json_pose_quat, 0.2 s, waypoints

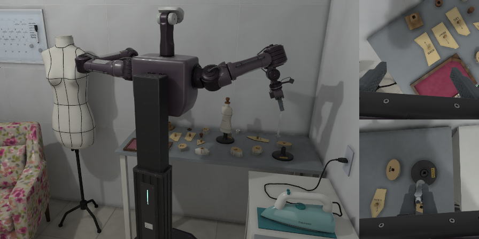R 495 -512 298, 9 -33 -94, -96 -26 0, 9. L 400 331 314, 35 -15 -92, -43 -90 -1, 110. Base. Camera -1233 -667 816, 85 40 -34, 42 -91 0
{"right": {"position": [0.495, -0.512, 0.298], "rotation": [0.103, 0.783, -0.598, 0.138], "gripper": 0.009}, "left": {"position": [0.400, 0.331, 0.314], "rotation": [0.036, 0.957, -0.217, 0.191], "gripper": 0.110}, "base": [0.000, 0.000, 0.000]}

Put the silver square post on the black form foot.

{"right": {"position": [0.491, -0.520, 0.294], "rotation": [0.106, 0.780, -0.601, 0.138], "gripper": 0.000}, "left": {"position": [0.400, 0.331, 0.315], "rotation": [0.037, 0.957, -0.217, 0.191]}}
